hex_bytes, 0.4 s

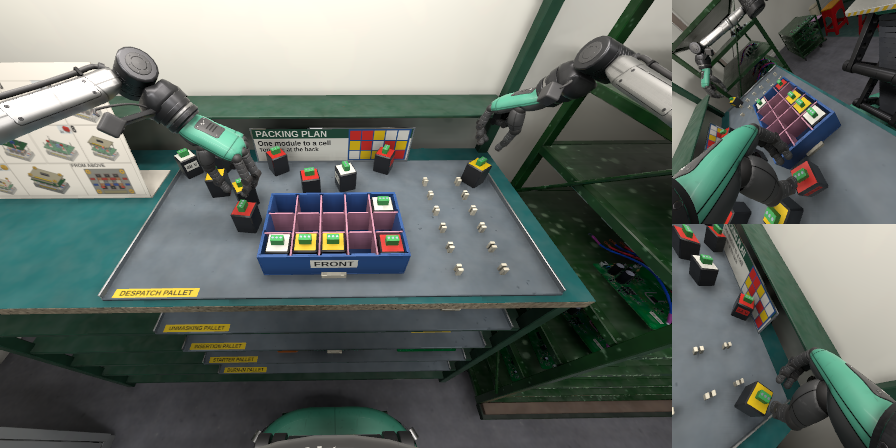R 377 330 556, 7 100 5, -59 1 81, 25, tips 15 27 125, 24 67 126, 6 67 126, -10 40 66, -22 39 60. L -200 334 391, 0 100 -1, -99 0 11, 24, tips 15 -27 124, 24 -66 125, 6 -66 125, -10 -40 66, -21 -39 60. Base. Head -1 43. Camera 460, 0 75 66, 100 0 0

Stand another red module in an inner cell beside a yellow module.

8047FF86E7FB8E4801BD88008008008008008008008008008008008008008008007F98108148097EB80DC0D800800800800800800800800800800800800800800800800800800800800
